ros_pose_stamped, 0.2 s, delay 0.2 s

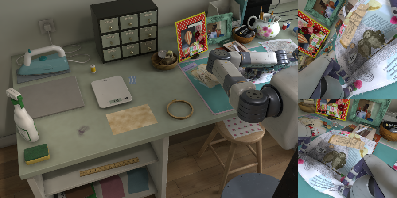R 476 -263 315, -11 44 -89, 97 26 1, 0, tips 20 32 124, 18 48 123, 6 45 63, -11 43 56, -22 42 51. L 461 -99 315, -2 28 -96, -99 -12 -1, 0, tips 15 -39 122, 16 -56 123, 6 -45 62, -10 -43 56, -22 -42 51. Base. Camera -548 853 1344, 69 -26 -67, -35 -94 -1
right_pose: {position: {x: 0.4761, y: -0.2628, z: 0.3146}, orientation: {x: -0.590, y: -0.772, z: -0.145, w: 0.183}}
right_gripper: {position: 0.0000}
right_thumb: {thumb_x: 0.0200, thumb_y: 0.0322, thumb_z: 0.1240}
right_index: {index_x: 0.0178, index_y: 0.0476, index_z: 0.1234}
right_middle: {middle_x: 0.0064, middle_y: 0.0450, middle_z: 0.0629}
right_ring: {ring_x: -0.0105, ring_y: 0.0430, ring_z: 0.0557}
right_little: {little_x: -0.0221, little_y: 0.0418, little_z: 0.0510}
left_pose: {position: {x: 0.4614, y: -0.0988, z: 0.3153}, orientation: {x: -0.743, y: 0.655, z: 0.099, w: 0.097}}
left_gripper: {position: 0.0000}
left_thumb: {thumb_x: 0.0147, thumb_y: -0.0391, thumb_z: 0.1218}
left_index: {index_x: 0.0164, index_y: -0.0559, index_z: 0.1230}
left_middle: {middle_x: 0.0063, middle_y: -0.0449, middle_z: 0.0623}
left_ring: {ring_x: -0.0100, ring_y: -0.0427, ring_z: 0.0557}
left_little: {little_x: -0.0220, little_y: -0.0415, little_z: 0.0510}
base: {forward: 0.0000, left: 0.0000, turn_left: 0.000}

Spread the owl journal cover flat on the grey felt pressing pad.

right_pose: {position: {x: 0.4797, y: -0.2630, z: 0.3340}, orientation: {x: -0.589, y: -0.775, z: -0.152, w: 0.173}}
right_thumb: {thumb_x: 0.0161, thumb_y: 0.0440, thumb_z: 0.1212}
right_index: {index_x: 0.0188, index_y: 0.0386, index_z: 0.1204}
right_middle: {middle_x: 0.0064, middle_y: 0.0449, middle_z: 0.0629}
right_ring: {ring_x: -0.0107, ring_y: 0.0434, ring_z: 0.0554}
right_little: {little_x: -0.0216, little_y: 0.0417, little_z: 0.0510}
left_pose: {position: {x: 0.4648, y: -0.0986, z: 0.3345}, orientation: {x: -0.743, y: 0.654, z: 0.092, w: 0.105}}
left_thumb: {thumb_x: 0.0158, thumb_y: -0.0419, thumb_z: 0.1219}
left_index: {index_x: 0.0164, index_y: -0.0528, index_z: 0.1231}
left_middle: {middle_x: 0.0063, middle_y: -0.0450, middle_z: 0.0624}
left_ring: {ring_x: -0.0101, ring_y: -0.0435, ring_z: 0.0557}
left_little: {little_x: -0.0213, little_y: -0.0408, little_z: 0.0516}
